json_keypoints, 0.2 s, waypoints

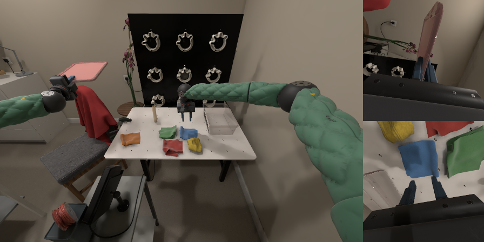R 877 -4 119, 4 -7 -100, -2 100 -7, 39. L 805 593 412, 97 22 11, -11 -2 99, 6. Base. Head 2 36. Camera 150 8 644, 80 3 -60, 4 -100 0
{"right": {"points": [872.4, 4.7, 238.7, 878.1, -33.2, 121.3, 876.8, 25.2, 117.0]}, "left": {"points": [688.5, 567.0, 398.2, 803.4, 592.6, 424.7, 806.3, 593.2, 398.8]}, "base": [0.0, 0.0, 0.000], "head": [0.035, 0.630]}

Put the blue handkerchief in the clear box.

{"right": {"points": [855.4, 34.1, 219.9, 861.0, -4.0, 102.5, 859.7, 54.5, 98.1]}, "left": {"points": [689.2, 626.3, 417.2, 804.3, 651.6, 443.2, 807.1, 652.1, 418.7]}, "head": [0.022, 0.614]}
